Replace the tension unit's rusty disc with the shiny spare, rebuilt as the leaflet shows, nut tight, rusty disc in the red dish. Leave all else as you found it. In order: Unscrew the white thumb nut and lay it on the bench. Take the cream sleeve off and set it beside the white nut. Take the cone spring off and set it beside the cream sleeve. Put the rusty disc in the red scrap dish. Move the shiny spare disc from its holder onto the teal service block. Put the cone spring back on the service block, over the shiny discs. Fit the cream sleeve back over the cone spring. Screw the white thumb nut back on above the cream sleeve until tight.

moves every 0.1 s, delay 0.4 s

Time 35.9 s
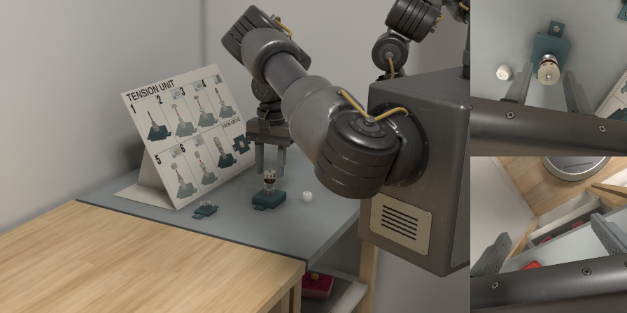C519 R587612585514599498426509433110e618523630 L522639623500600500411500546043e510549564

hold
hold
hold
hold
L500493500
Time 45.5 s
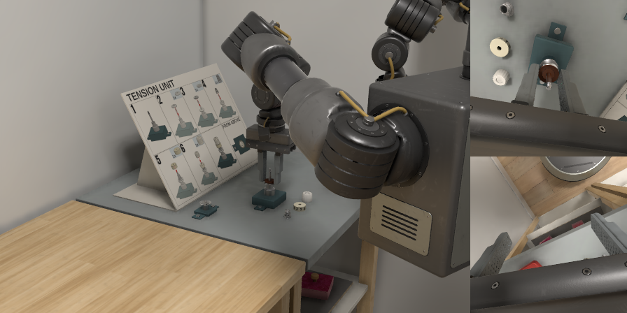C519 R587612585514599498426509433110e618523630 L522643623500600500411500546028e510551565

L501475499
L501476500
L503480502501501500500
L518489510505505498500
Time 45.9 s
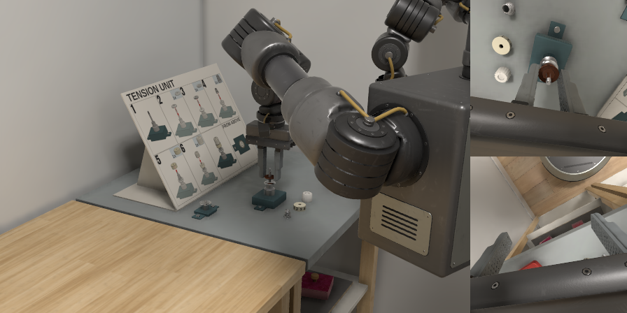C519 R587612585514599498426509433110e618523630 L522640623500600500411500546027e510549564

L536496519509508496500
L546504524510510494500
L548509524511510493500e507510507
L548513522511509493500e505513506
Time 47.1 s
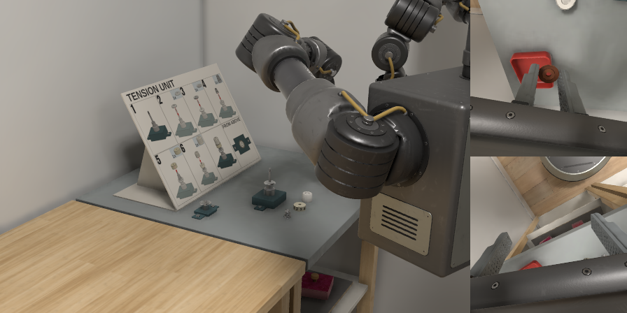C519 R587612585514599498426509433110e618523630 L560637640522594526424500565027e517554568

hold
L500500500
hold
L501505502
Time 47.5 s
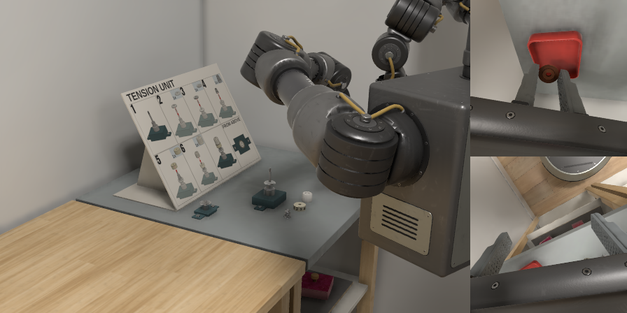C519 R587612585514599498426509433110e618523630 L572641644530589534425500566027e518561570

L501513506
L502519509
L502521510
L501519508
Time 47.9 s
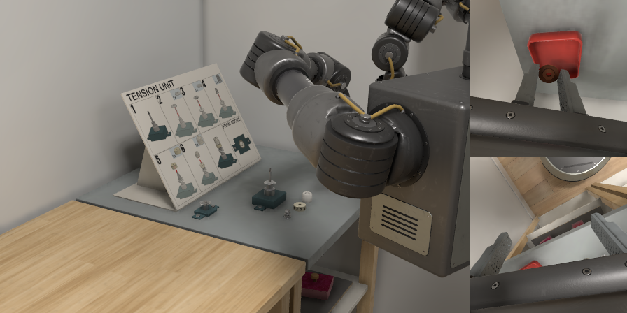C519 R587612585514599498426509433110e618523630 L572641644530589534425500566027e518561570

L501516503
L500511500e502506501
L500507500e500501500
L500503500501500500506
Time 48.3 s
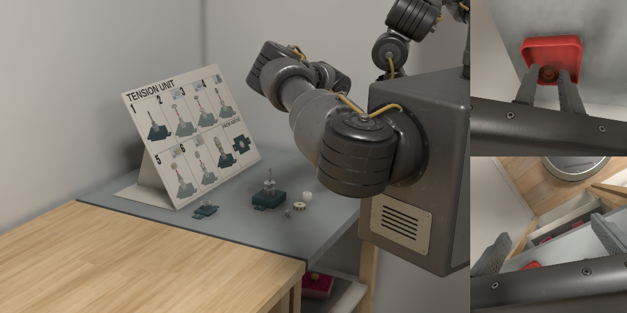C519 R587612585514599498426509433110e618523630 L573648648530589534425500566027e522567572

hold
hold
hold
hold
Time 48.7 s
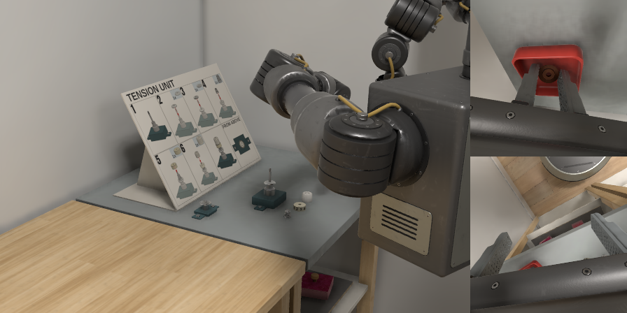C519 R587612585514599498426509433110e618523630 L573653649530589534425500566027e524570573

hold
L500493500
L500486500
L499481496
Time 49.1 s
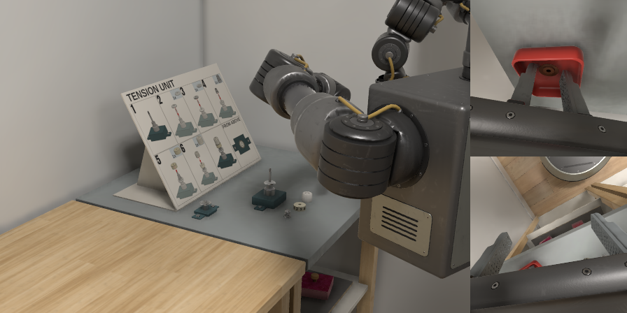C519 R587612585514599498426509433110e618524630 L573653648530589534425500566033e523570572

L498480491
L498478489
L498481490
L498488494
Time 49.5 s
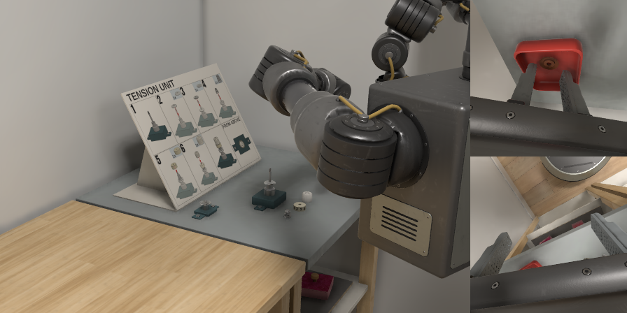C519 R587612585514599498426509433110e618524630 L573650648530589535425500566033e523568572

L500495498
hold
hold
L478494501500498502507
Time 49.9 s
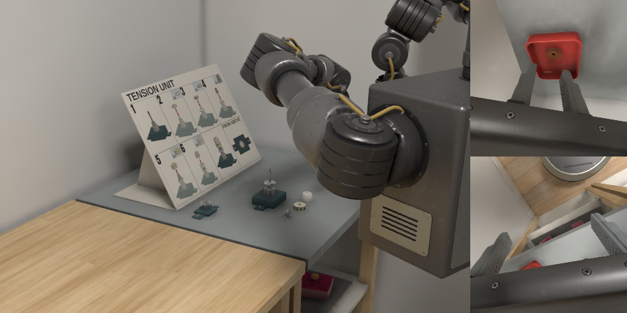C519 R587612585514599498426509433110e618524630 L572642645530589535425500566033e519561570

L456487502500497505500
L445483502499496507500e482480489
L446484500499496506500e484481490
L447485499499496506500e483483489
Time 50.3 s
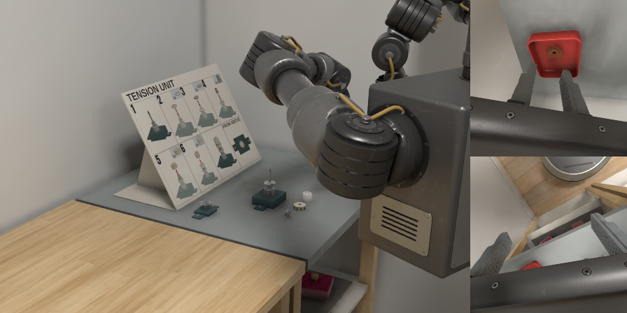C519 R587612585514599498426509433110e618524630 L571641644530589534425500566033e518561570

L447486498499495506500e483485488
L445488495498494506500e484486488
L445490492498495505500e483488488
L446494487496495504500
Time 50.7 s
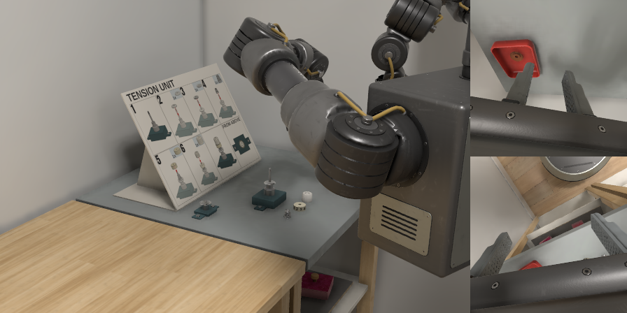C519 R587612585514599498426509433110e618523630 L549634645520591535422493562040e511554566

L448498482495495504500
L452505476493495504500
L454511471491496504500
L459517466490496503500
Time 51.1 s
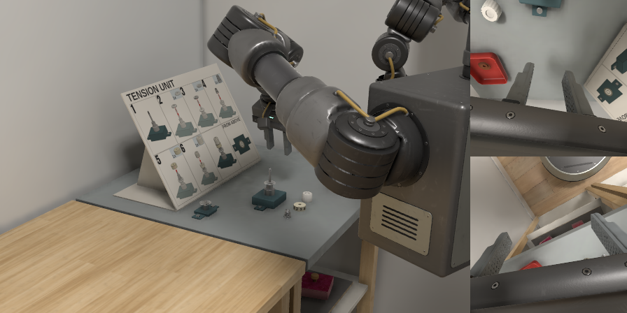C519 R587612585514599498426509433110e618523630 L529630643511593534418489557040e503548561

L462520463489497502500e485502490
L465522462489497502500e487502491
L466522460488496501500
L469523459488496501500
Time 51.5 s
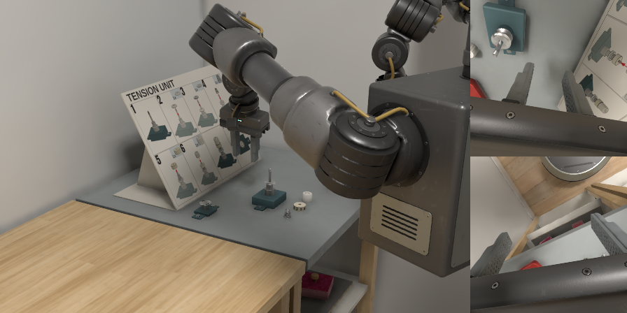C519 R587612585514599498426509433110e618523630 L506632632504597524415490552040e495547556

L470522462489496501500e483516492
L482514476
L493505491497499500500
hold
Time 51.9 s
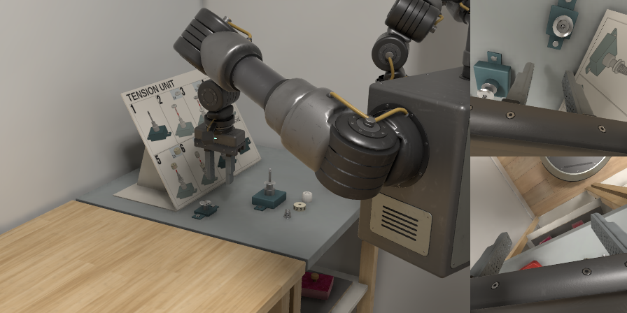C519 R587612585514599498426509433110e618523630 L491642616501600508412497548040e489548552

hold
hold
L500500500
L500502500
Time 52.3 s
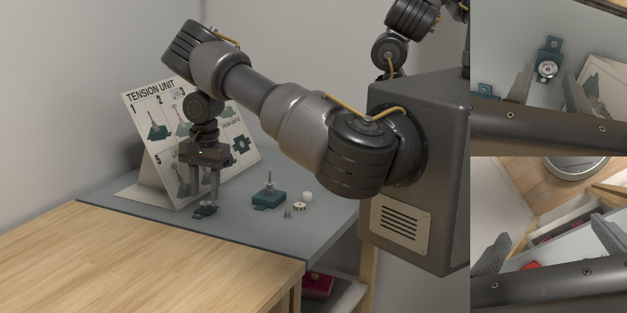C519 R587612585514599498426509433110e618523630 L484647607500600500411500546040e484553549

L500506500
L500509500
L500510500
L500508500
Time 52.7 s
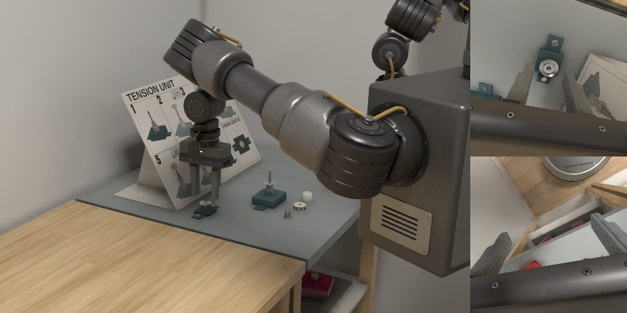C519 R587612585514599498426509433110e618523630 L484647607500600500411500546040e484553549

L500504500
hold
L501500500
L500500500500500500485
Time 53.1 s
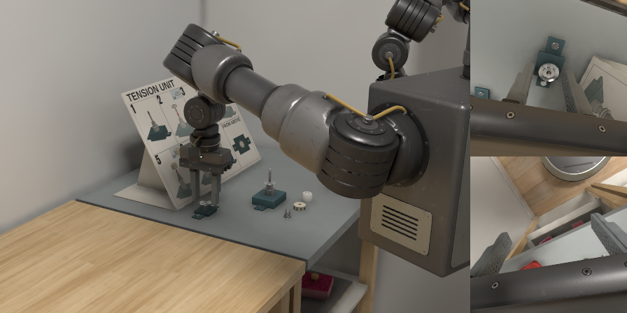C519 R587612585514599498426509433110e618523630 L484650607500600500411500546040e484555550

hold
L500500500
hold
hold
L500500500500500500497
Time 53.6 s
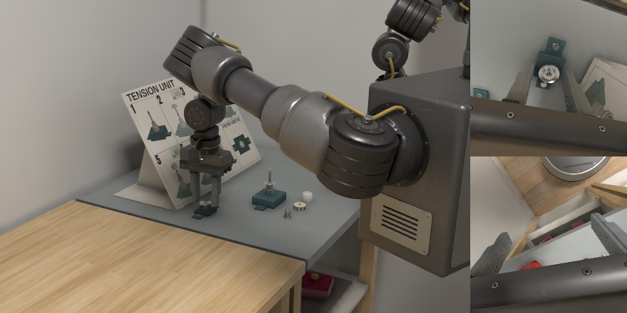C519 R587612585514599498426509433110e618523630 L484651607500600500411500546036e484556550

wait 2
L500489500
L502477500501499500500
L509467503501494500500
L517466506500489500500
L528468512499487500500
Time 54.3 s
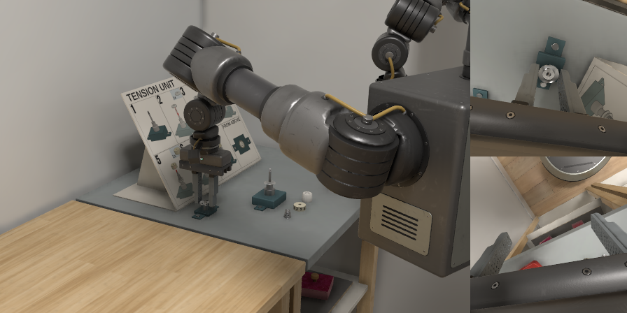C519 R587612585514599498426509433110e618523630 L484651607500600499411500546027e484556550

L536473516499486500500
L542478518500486500500e528489517
L544483518500486500500e530492517
L546488519500486500500e533496519
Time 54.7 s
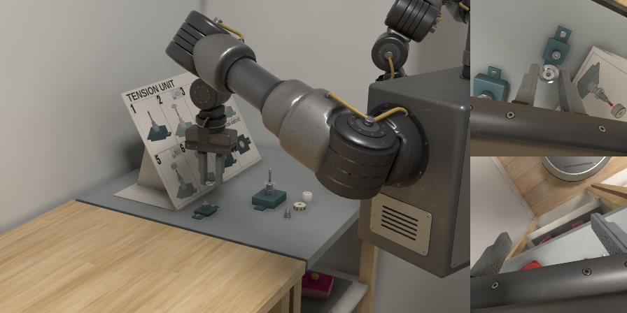C519 R587612585514599498426509433110e618523630 L489637609500600501407500536027e485549549

L545494518500486500500e534497518
L539501516500486500500e530501516
L529508512500486500500e521508513
L517514507500485499500e510513509
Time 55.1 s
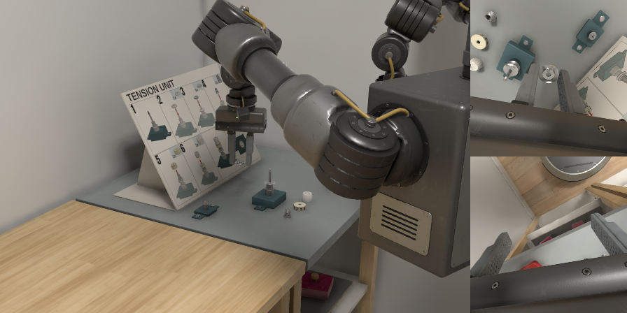C519 R587612585514599498426509433110e618523630 L507629617500600500401500516027e497544556

L505516503500487499500
L500511500500492500500
hold
hold
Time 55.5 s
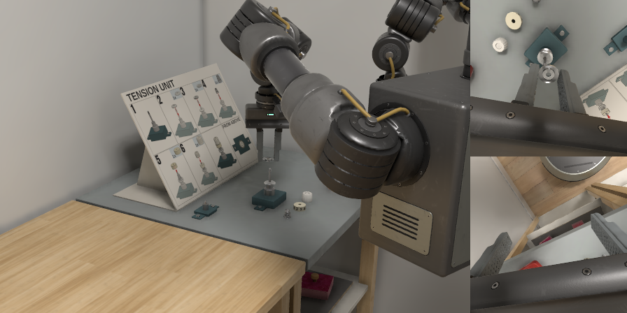C519 R587612585514599498426509433110e618523630 L521629622500600500400500498027e509545563

hold
hold
L499501500
hold
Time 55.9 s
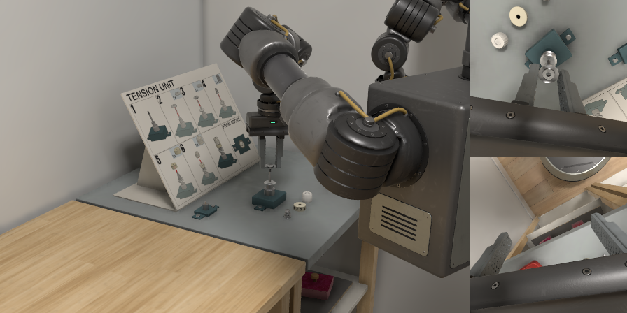C519 R587612585514599498426509433110e618523630 L522634623500600500401500485027e510549564

L500503500
L500504500
L500505500
L500504500
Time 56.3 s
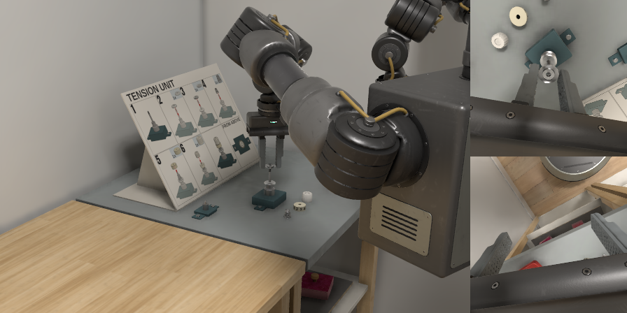C519 R587612585514599498426509433110e618523630 L522634623500600500401500485027e510549564

hold
hold
hold
L500508500
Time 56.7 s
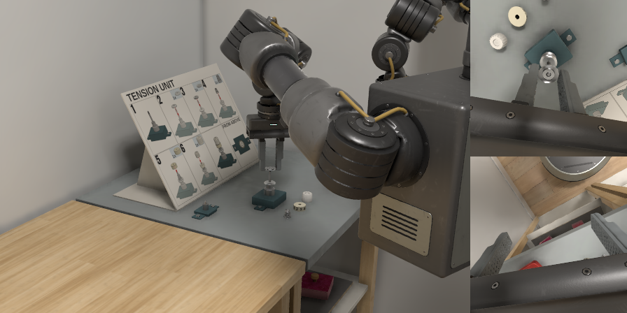C519 R587612585514599498426509433110e618523630 L522636623500600500401500485027e509550564

L500515500
L500517500
L500513500
L500509499
L500504499501500500513
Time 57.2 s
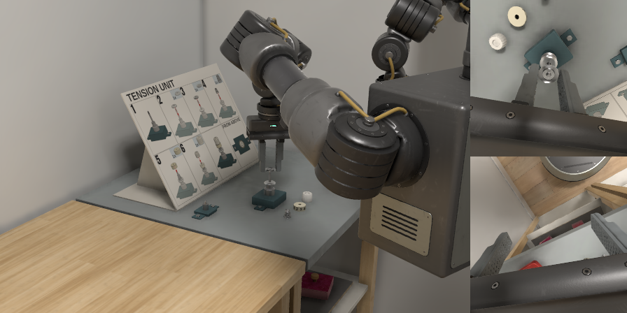C519 R587612585514599498426509433110e618523630 L522637623500600500401500485027e509551565

hold
L500500500500500500500
hold
hold
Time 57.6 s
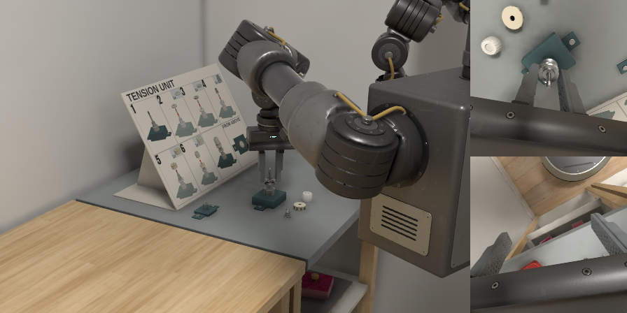C519 R587612585514599498426509433110e618523630 L522643623500600500401500485027e508555565

hold
hold
hold
L500488500500500500494
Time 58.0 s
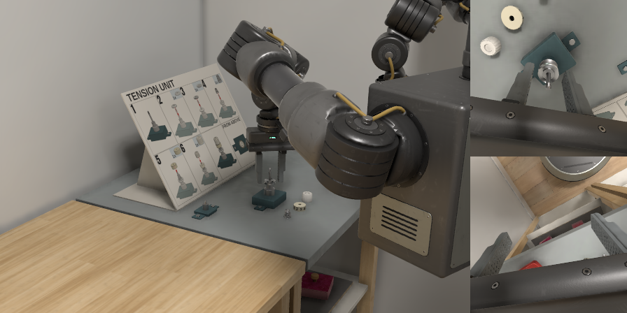C519 R587612585514599498426509433110e618523630 L522643623500600500401500485040e508555565

L500476500
L501470499
L502473497
L505481489
L509491479
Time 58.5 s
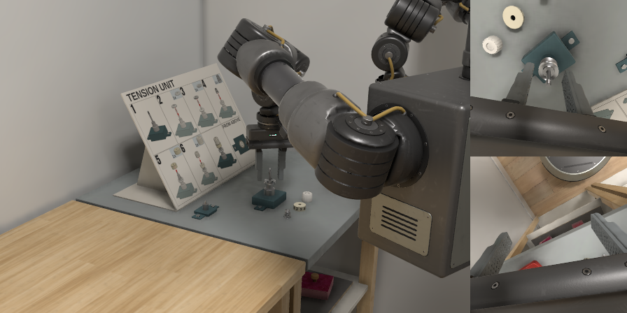C519 R587612585514599498426509433110e618524630 L522640623500600500401500485035e508554565

L513505468e476494486
L517517461e474502487
L517529463e477514492
L514536470e483521497
